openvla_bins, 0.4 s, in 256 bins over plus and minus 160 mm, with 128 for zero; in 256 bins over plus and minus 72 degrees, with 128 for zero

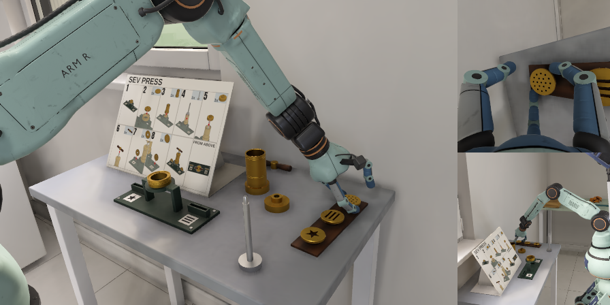R 283 95 838, 64 67 38, -76 63 16, 61, tips 0 -41 147, 32 19 148, -32 19 148. Base. Camera 470, -8 -92 -39

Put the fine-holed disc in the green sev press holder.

128 128 128 128 128 128 75 128 128 128 121 124 127 135 124 127 128 128 128
